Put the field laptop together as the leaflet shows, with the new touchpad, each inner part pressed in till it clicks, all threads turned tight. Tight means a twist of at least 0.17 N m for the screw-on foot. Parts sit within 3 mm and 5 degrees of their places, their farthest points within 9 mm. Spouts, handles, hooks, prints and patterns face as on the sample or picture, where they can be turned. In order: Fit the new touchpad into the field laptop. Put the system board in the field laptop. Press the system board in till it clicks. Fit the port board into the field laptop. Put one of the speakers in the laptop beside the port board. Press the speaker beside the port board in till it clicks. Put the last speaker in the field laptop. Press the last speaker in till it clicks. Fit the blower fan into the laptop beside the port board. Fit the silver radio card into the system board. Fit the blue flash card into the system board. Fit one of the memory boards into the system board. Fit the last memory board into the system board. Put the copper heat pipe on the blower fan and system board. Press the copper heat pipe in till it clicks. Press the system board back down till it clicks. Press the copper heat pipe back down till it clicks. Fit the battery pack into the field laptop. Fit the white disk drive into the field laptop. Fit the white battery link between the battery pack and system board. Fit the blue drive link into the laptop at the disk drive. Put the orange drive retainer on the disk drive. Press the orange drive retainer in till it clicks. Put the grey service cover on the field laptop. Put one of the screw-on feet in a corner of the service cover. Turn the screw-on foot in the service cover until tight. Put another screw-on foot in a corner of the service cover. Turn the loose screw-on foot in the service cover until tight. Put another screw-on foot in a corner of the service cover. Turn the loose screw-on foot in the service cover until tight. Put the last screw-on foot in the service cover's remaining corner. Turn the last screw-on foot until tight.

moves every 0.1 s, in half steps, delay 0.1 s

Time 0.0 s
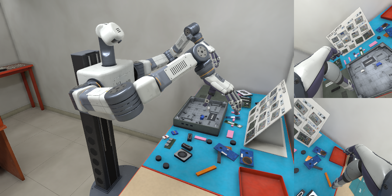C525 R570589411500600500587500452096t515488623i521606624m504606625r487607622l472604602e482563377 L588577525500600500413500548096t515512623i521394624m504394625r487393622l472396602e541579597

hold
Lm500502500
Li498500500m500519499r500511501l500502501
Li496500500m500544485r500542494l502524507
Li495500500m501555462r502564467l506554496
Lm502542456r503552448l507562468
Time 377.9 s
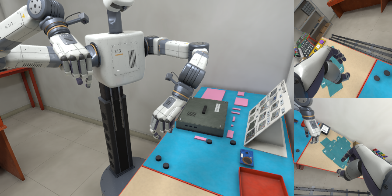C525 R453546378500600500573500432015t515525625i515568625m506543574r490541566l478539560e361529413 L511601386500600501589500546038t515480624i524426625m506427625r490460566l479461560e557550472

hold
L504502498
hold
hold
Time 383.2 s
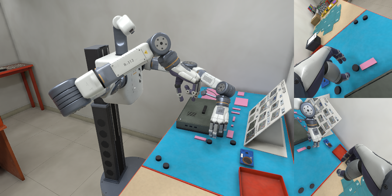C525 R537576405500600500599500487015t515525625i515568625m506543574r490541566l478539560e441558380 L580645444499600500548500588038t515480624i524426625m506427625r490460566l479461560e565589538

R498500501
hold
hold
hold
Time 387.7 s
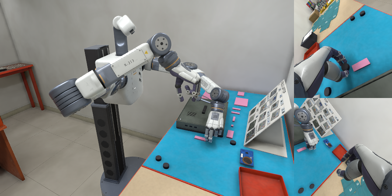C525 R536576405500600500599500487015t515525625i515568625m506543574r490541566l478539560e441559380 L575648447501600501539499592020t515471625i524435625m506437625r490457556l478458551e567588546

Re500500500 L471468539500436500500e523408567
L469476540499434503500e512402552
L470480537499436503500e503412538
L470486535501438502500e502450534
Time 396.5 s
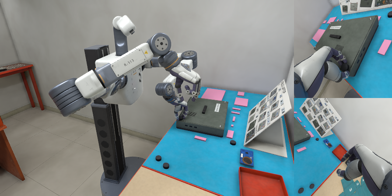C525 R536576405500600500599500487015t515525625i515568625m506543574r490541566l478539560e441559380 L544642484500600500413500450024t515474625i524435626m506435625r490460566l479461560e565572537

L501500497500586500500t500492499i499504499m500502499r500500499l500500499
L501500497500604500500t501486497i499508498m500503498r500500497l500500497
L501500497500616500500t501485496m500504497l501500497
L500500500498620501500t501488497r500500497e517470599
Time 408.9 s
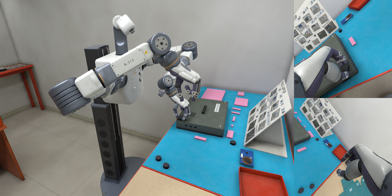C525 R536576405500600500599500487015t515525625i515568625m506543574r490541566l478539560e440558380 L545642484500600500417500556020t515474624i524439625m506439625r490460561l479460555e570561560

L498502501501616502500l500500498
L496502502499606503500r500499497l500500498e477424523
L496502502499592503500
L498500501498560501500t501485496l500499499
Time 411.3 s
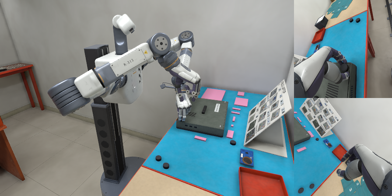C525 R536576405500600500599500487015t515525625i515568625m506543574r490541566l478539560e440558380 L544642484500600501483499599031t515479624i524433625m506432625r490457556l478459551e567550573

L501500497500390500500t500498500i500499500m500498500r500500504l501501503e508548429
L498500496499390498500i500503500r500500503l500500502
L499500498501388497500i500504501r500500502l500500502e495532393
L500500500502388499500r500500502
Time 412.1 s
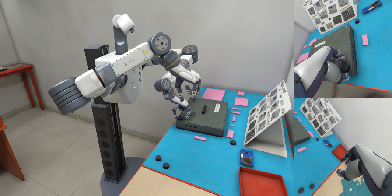C525 R537576405500600500599500487015t515525625i515568625m506543574r490541566l478539560e440558380 L545642484500600499400500495037t515479624i524428626m506427625r490459565l478461558e567566545

L498500501503428501500
L500500500502466499500
hold
hold
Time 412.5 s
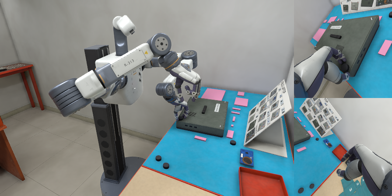C525 R536576405500600500599500487015t515525625i515568625m506543574r490541566l478539560e441558380 L545642484500600500415500447036t515479624i524428626m506428625r490460566l479461559e565572537

hold
L498500501t500496500i500506500m500504500
hold
Lt500496500i500506500m500505500
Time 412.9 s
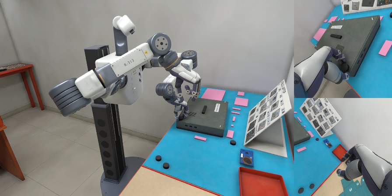C525 R536576405500600500599500487015t515525625i515568625m506543574r490541566l478539560e441558380 L544642484500600500415500447032t515477624i524430626m506430625r490460566l479461559e565572537

L500500500500502500500t500496500i500506500m500504500
L500502500500504500500i500506500m500504500
L500502500500508500500t500496500i500506499m500505500
L500502500500530500500t500501500i500501499m500505500e502470510
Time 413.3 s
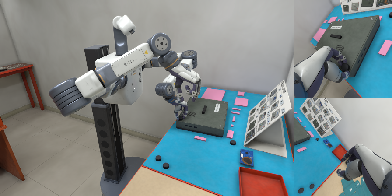C525 R536576405500600500599500487015t515525625i515568625m506543574r490541566l478539560e441558380 L544642485501600500414500449023t515474624i524436626m506436625r490460566l479461559e565571537

L499502498501558502500m500505500
L499502498501586502500t500496499i499504499m500501499
L499500498498606501500t500489498i499507499m500502499r500500498l500500499e514460562
L499500498498618501500t501483496i498510498m500506497r500500497l500500497
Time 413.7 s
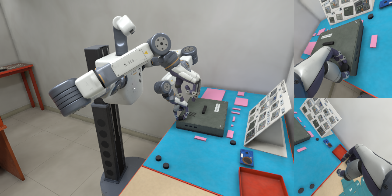C525 R536576405500600500599500487015t515525625i515568625m506543574r490541566l478539560e441559380 L545642484500600500401500486022t516474624i524437625m506437625r490460566l479461559e566566541

L499500498498622501500t501485496e518460601
L500502500500622500500m500507497r500500497l501500497
L498502501500622500500t502484496i499509497m500507497r500500497l501499498e507468611
L498502501500622500500t502483495i499510497l501499498
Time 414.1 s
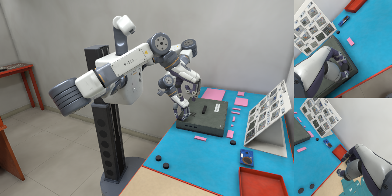C525 R536576405500600500599500487015t515525625i515568625m506543574r490541566l478539560e441558380 L545642484500600500421500562020t515473624i524437626m506438625r490460562l479460556e569559558

L497502499501620502500t501483495r500500497l500500498e488448573
L496502500499612503500l500500498
L496502502499598503500
L498500501499564503500r500499498l500499498
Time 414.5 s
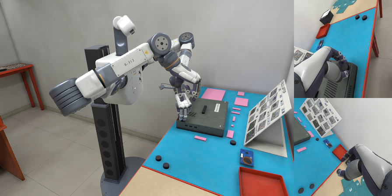C525 R537576405500600500599500487015t515525625i515568625m506543574r490541566l478539560e441559380 L544642484500600500486500599020t515472624i524437626m506437625r490460559l479460553e567549572

hold
L500500500500506500500
L500500500m500508497r499499499l500499499
hold
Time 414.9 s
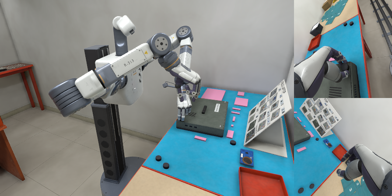C525 R537576405500600500599500487015t515525625i515568625m506543574r490541566l478539560e441559380 L544642484500600500507500600020t515472624i524437626m506437625r490459557l478459552e563539568

hold
Lt501491498i499506498m500505498
L500500500501498502500t500499500i500501500m500501500
L500500500501496502500t500502500i500498500m500498500r501500500
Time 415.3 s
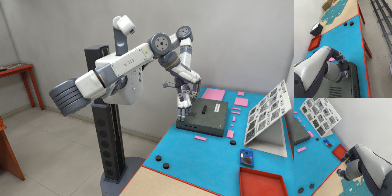C525 R536576405500600500599500487015t515525625i515568625m506543574r490541566l478539560e441559380 L544642484500600500507500600020t515473624i525437626m506437625r490459557l478458551e563539567

L498500501500488500500t500503500i500496500m500496500
L498502501502460499500t500507500i500489500m500491500r500500502l500501501e529566537
L498502501502428499500t501507500i499490500m500491500r500500504l501503503
L503500501500402500500i499494500r500501503l500501503e529588507
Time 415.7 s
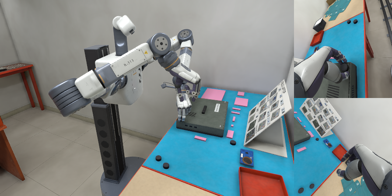C525 R536576405500600500599500487015t515525625i515568625m506543574r490541566l478539560e441558380 L544642484500600501483499599035t515479624i525428626m506430625r490459559l478459553e567549572

L504500500499392498500t501501500i499499499m500496500r500501506l501501506
L504500498499390498500t500498500e511544430
L502502499502388499500i499502499m500500501r499500504
L500500500502390499500i500501500m500501500r500500502l500500502e493526394
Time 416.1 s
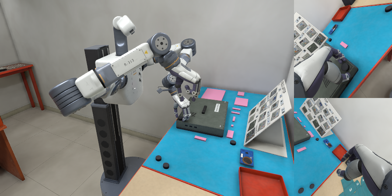C525 R536575405500600500599500487015t515525625i515568625m506543574r490541566l478539560e441559380 L545642484500600500428500570038t515480624i524427625m506426625r490460564l479460558e569559567

L498502501502390499500
L498502501502390499500m500501500r500500501e483526401
L498500501502390499500e477520407
L498500501502388499500
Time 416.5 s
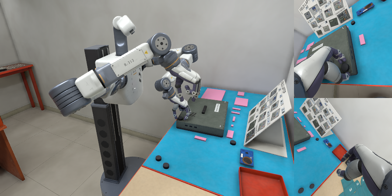C525 R536576405500600500599500487015t515525625i515568625m506543574r490541566l478539560e441558380 L545642484500600499400499495036t515479624i524428625m506427625r490460566l479460559e567565545

L497500499502394499500
L499500498502426499500e493544468
L500502500
hold
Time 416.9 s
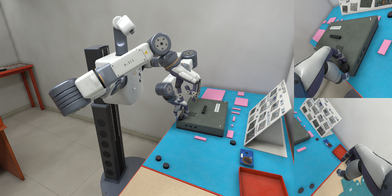C525 R536576405500600500599500487015t515525625i515568625m506543574r490541566l478539560e441558380 L544642484500600500415500447036t515479624i524428625m506427625r490460566l479460559e565571537

L498500501500500500500
hold
hold
hold
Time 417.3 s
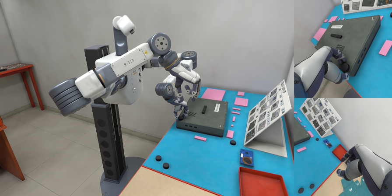C525 R536576405500600500599500487015t515525625i515568625m506543574r490541566l478539560e441558380 L544642484500600500416500446036t515479624i524428625m506428625r490460566l479460559e565572537

L502500499t500496500i500504500m500505500
Lt500495500
L502500499500502500500i500504500m500505500
Lt500496500i500504500m500505500
L500502500500504500500t500496500i500504500m500505500
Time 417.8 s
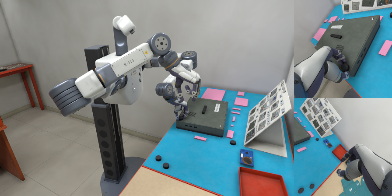C525 R536576405500600500599500487015t515525625i515568625m506543574r490541566l478539560e441559380 L544642484500600500415500447028t515475624i524432625m506432625r490460566l479460559e565572537

L500500500500508500500t500501500i500504500m500505500
L500500500500530500500i500504500m500503500e497458503
L500502500500556500500i500505500m500500499
L500502500500586500500t500498500i500501500m500501500
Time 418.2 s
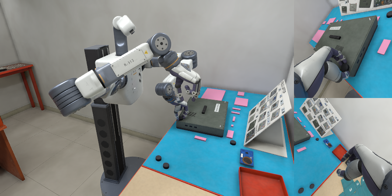C525 R536576405500600500599500487015t515525625i515568625m506543574r490541566l478539560e441559380 L545642484500600500411500454024t515475625i524436625m506437626r490460566l479460559e565570537

L500502500501604502500t500491499i499502499m500504499r500500499l500500499
L500502500501616502500t500485497i499505498m500508498r500500497l500500497
L500502500498620501500t501482495i499509497m500509496e517470599
L499502498498622501500t500483495r500500497
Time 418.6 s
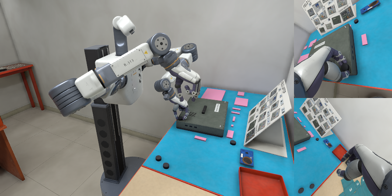C525 R536576405500600500599500487015t515525625i515568625m506543574r490541566l478539560e441559380 L545642484500600501401500515021t516473625i523436625m506437626r490460565l479460558e567562548

L499500498498622501500t500482495i499509498m499509497r500500497l501499498e508470612
L499500498498622501500l501499498
L498500501498622501500r500500497l501499498e487448575
L498502501498610501500l500500498
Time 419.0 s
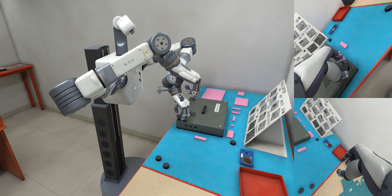C525 R536575405500600500599500487015t515525625i515568625m506543574r490541566l478539560e441558380 L544642484500600501443499582020t516473624i524437625m506438625r490460561l479460555e569556568

L498502501501598502500m500509496r500499497l500500498
L499500498498564501500e469422463
L500500500498528501500r500499498l500499498e483462477
L500500500
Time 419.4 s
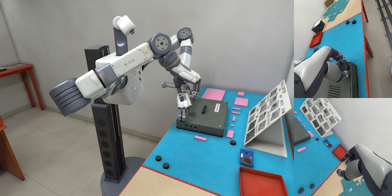C525 R536576405500600500599500487015t515525625i515568625m506543574r490541566l478539560e441559380 L544642484500600500504500600020t516472625i524438625m506438625r490459558l479459553e563541568

hold
Lt500484495i499507497r499499499l500499499
Lt500491498i499504499m500505498r500499499
Lt500498500i500501500m500501500r500500501l500501500
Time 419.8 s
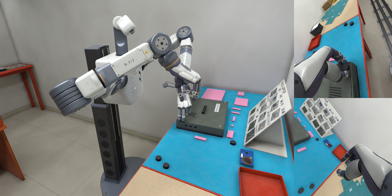C525 R536576405500600500599500487015t515525625i515568625m506543574r490541566l478539560e441558380 L544642484500600500506500600020t516473624i524438625m506438625r490458557l478458551e563540567

L500500500500498500500t500502500i500498500m500498500r500501501l500501501
L500500500500496500500t500503500i500496500m500496500
L500502500500482500500t500507500i500491500m500491500r500500501l501500501
L498502501502450499500t500508500i500491500m500490500r500500502l501502503e531574541
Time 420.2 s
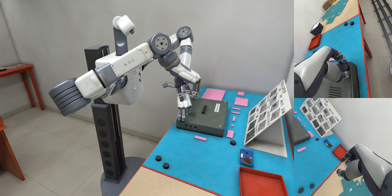C525 R536576405500600500599500487015t515525625i515568625m506543574r490541566l478539560e441558380 L544642484500600500504500600026t516475625i524434626m506435626r490459557l478459552e564542569

L501502502500418500500i500495500m500493500r500499504l501502503
L503502501500398500500t500503500m501496500r500500504l501502503e528586494
L504500500500392500500t500498500m501498500l500500505
L502500499500388500500r500500502l500500504e504538415
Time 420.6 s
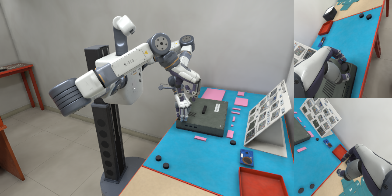C525 R536575405500600500599500487015t515525625i515568625m506543574r490541566l478539560e441559380 L544642484499600500461500592039t515482625i524428626m506427625r490459561l479461555e569556573

L499502498501388497500m500501500r500500502
L500502500501390497500r500500502e493528394
L500502500502388499500r500500502
L501502502502388499500i499500500e482524403
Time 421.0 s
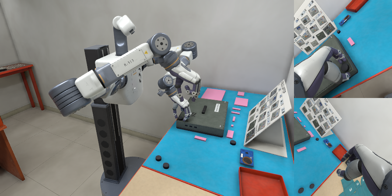C525 R536576405500600500599500487015t515525625i515568625m506543574r490541566l478539560e441558380 L544642484500600499410500543037t516479625i524428626m506427625r490459564l478461559e569563556

L498502501502388499500r500501501e476522410
L498500501502388499500i499499500r500501501
L498500501502402499500
L498500501503438501500i500499500e492540473
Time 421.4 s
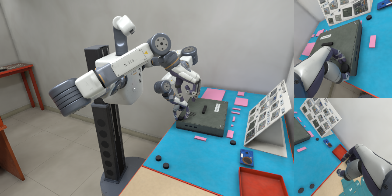C525 R536576405500600500599500487015t515525625i515568625m506543574r490541566l478539560e441559380 L545642484500600499404500471036t516479625i523428625m506428625r490460565l479461559e566568540

hold
L500500500i501500500
hold
Lt499497500i500502500m500502500
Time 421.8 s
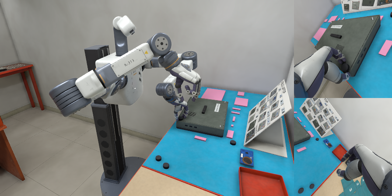C525 R536576405500600500599500487015t515525625i515568625m506543574r490541566l478539560e441559380 L544642484500600500416500446037t516479625i524427625m506428625r490460566l479461559e565573537

Lt499494500i500505500m500505500
L503502501t500494500i500505500e500486500
Lt500494500i500505500m500505500e500486500
L501502502500502500500t500499500i500505500m500505500
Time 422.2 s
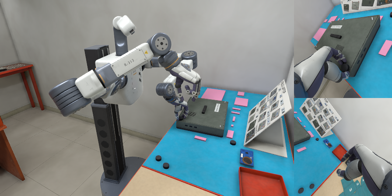C525 R536575405500600500599500487015t515525625i515568625m506543574r490541566l478539560e441559380 L545642484500600500415500447028t515475625i524432625m506432625r490460566l479461559e565572537

L500502500i500505500m500505500
L501502502500506500500i500505500m500505500
L500502500500524500500i500506500m500505500e501476506
L500502500500550500500t500496499i500501500m500501500
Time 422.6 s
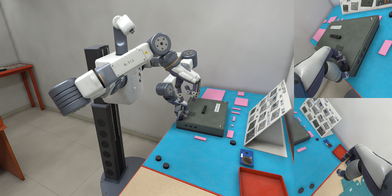C525 R536576405500600500599500487015t515525625i515568625m506543574r490541566l478539560e441558380 L545642485500600500414500449023t515475625i524437626m506437625r490460566l479461559e565571537

L499502498500578500500t500489498i499503499m500502499r500500499e508458534
L499502498500600500500t501482495i499506497m500505497r500500497l501500497e517472558
L500502500500614500500t501480494i499509497m499507496
L500502500498620501500m499508496r500500497e523472601
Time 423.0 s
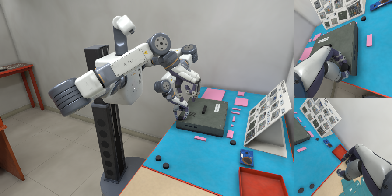C525 R536576405500600500599500487015t515525625i515568625m506543574r490541566l478539560e441559380 L545642484500600500400500509020t516473624i524437625m506438625r490460563l479461557e567564547

L502500499498624501500t500482495i499510497m500509497r500500497l501500498
L500500500500624500500m500508497l500500498e508468614
L500500500500622500500r500500497l500500498e501466607
L500500500498622501500r500500497l500500498e489452585
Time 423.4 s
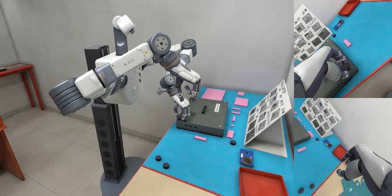C525 R536576405500600500599500487015t515525625i515568625m506543574r490541566l478539560e441559380 L545642484500600501438499578020t516473624i525438625m506438625r491460560l479461555e569557567

L498502501499614503500
L498502501499602503500r500499498l500499498
L500500500498576501500
L500500500498540501500
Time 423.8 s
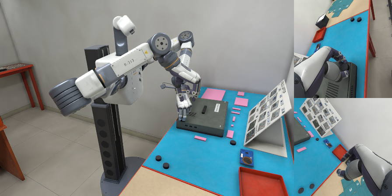C525 R536576405500600500599500487015t515525625i515568625m506543574r490541566l478539560e441559380 L544642484500600501495499600019t515472624i525438625m506438625r491460558l479460552e566547572

Lr499499499l500499499
L503500501500502500500
hold
Lr500499499l500499499
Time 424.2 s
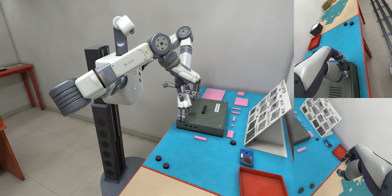C525 R536576405500600500599500487015t515525625i515568625m506543574r490541566l478539560e441559380 L544642484500600500507500600019t515472624i525437625m506438625r490459557l478459551e563540568

Lt500486496i498508498m500507497
Lt500495499i499503499m500503499
L500500500500498500500t500501500i500499500m500499500r500501501l500501501
L500500500500496500500t500503500i500497500m500497500
L501500502500492500500t500505500i500495500m500495500e507514510
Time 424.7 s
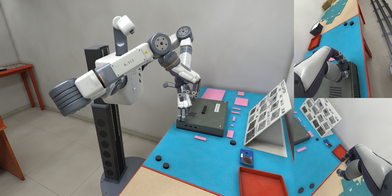C525 R536576405500600500599500487015t515525625i515568625m506543574r490541566l478539560e441559380 L544642484500600500506500600022t516474625i525436626m506436625r490459556l478459551e563540568

L498502501501464502500t500507500i500490500m500490500r500501502l500500502e523552532
L500502500500430500500i499491500m500493500r500499504l501501503
L500502500500404500500t500502500i499496500m500495500r500500505e534596513
L503500501499392498500l501502504
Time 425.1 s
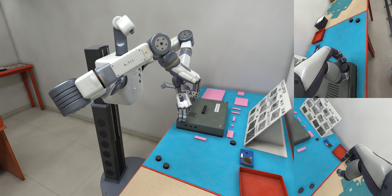C525 R536576405500600500599500487015t515525625i515568625m506543574r490541566l478539560e441559380 L544642484500600501484499599036t514479624i525427626m506429625r490459559l478459553e566549573

L502500499500390500500t500499500m500498501l501502503e508544429
L499502498500388500500i500501500m500499500r500500502l501501503
L500502500502390499500t500499500i500501500m500501500r500500502e494528396
L498502501502388499500m500501500r500500502
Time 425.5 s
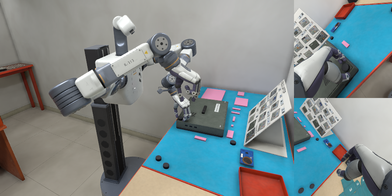C525 R536576405500600500599500487015t515525625i515568625m506543574r490541566l478539560e441559380 L545642484499600499418500557037t515479624i524427626m506427625r490459563l479462558e569561559

L499502503502390499500r500500502l500500501e481528397
L498502501502390499500e480520408
L498502501502390499500i500499500
L497500499503392501500l500499501
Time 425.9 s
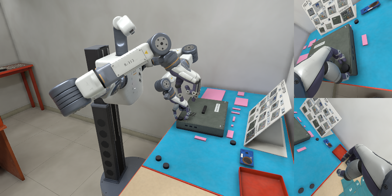C525 R536576405500600500599500487015t515525625i515568625m506543574r490541566l478539560e441559380 L545642484500600499400500497036t515479624i524428625m506428625r490459565l479462559e567565545

L498500501503422501500
Le495526485
hold
L500500500500500500500
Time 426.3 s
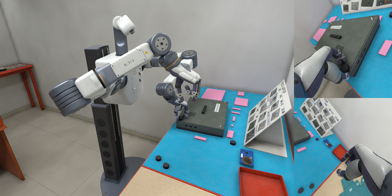C525 R536576405500600500599500487015t515525625i515568625m506543574r490541566l478539560e441559380 L545642484500600500416500446036t515479624i524428625m506428625r490459566l479461560e565572537

hold
Lt500495500i500505500m500505500
L497502499
L497502499500502500500t500495500i500505500m500505500
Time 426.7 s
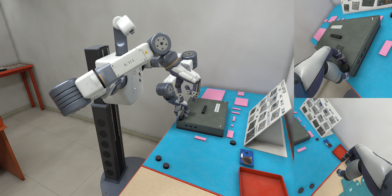C525 R536576405500600500599500487015t515525625i515568625m506543574r490541566l478539560e441559380 L545642484500600500416500446032t515477625i524430626m506430625r490459566l479461560e565572537

Lt499500500i500506500m500505500
L500502500500502500500t500501500m500505500
L500502500500504500500i500506500m500505500
L500502500500514500500i500506500m500505500e498480501
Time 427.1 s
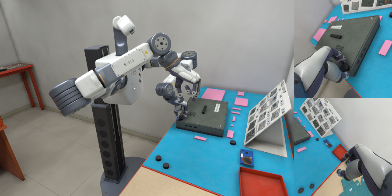C525 R536576405500600500599500487015t515525625i515568625m506543574r490541566l478539560e441559380 L545642484500600500415500448025t515476625i524436626m506437626r490459566l479461560e565572537

L499502498500538500500i500504500m500501500e498454505
L499502498500566500500t500493499i499503499m500502499
L497502499499594503500t500486497i499506497m500505497r500500497l500500498
L499502498499610503500t501481495i498509497m500508496l501500497
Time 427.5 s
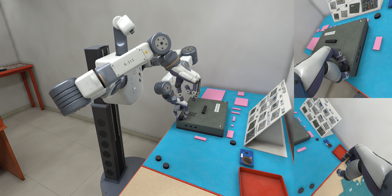C525 R536576405500600500599500487015t515525625i515568625m506543574r490541566l478539560e441558380 L545642484500600500402500483021t516474624i524437626m506438625r490459565l479461559e566564541

L499502498501620502500t501483495
L499502498500622500500i498510497m499509496r500500497l501499497e520470605
L497502499500624500500t501483495i499509497m499509497
L498502501498624501500r500500497l500500498e504470614
